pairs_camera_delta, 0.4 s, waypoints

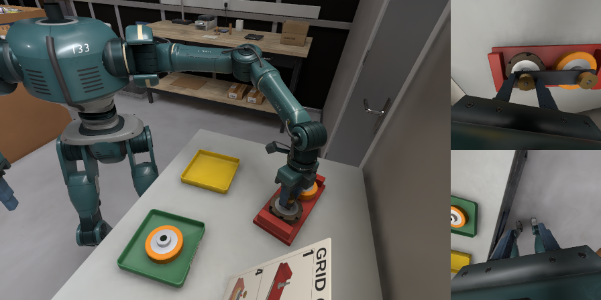R -452 108 443, -5 79 61, -97 12 -23, 51. L 181 133 646, -4 79 62, 80 -35 49, 44. Base. Camera 583, 4 -79 -61

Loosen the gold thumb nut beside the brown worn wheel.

R: position x=+0 y=+0 z=+1 rotation rx=+0.3 ry=+0.3 rz=-0.3 | L: position x=+0 y=+0 z=+0 rotation rx=+0.0 ry=-0.1 rz=-0.1 grip=-39 | base forward=+0 left=+0 turn_left=+0.0
